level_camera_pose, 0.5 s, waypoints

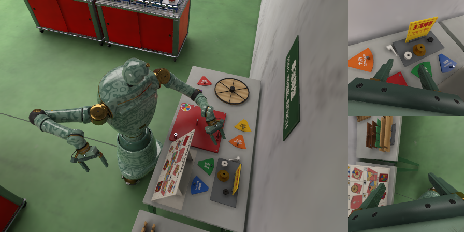R -393 1219 535, 37 84 -39, -92 37 -8, 110. L 322 1336 779, 42 70 -58, -81 0 -59, 64. Base. Camera 1501, 2 81 59, 100 -2 0
R402805384537584461408537492110 L581834445542570442419500441064 B500500500

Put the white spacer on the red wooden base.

R402805384537584461408538492110 L590861424543568441419501441064
